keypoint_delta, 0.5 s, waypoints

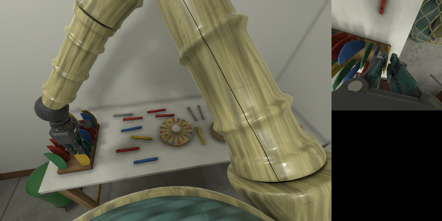R -367 565 315, -7 100 -6, 16 -5 -99, 13. Base. Camera 728, 0 73 69, 100 0 0

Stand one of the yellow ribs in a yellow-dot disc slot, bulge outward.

R500500500502499488498500513 B500500499
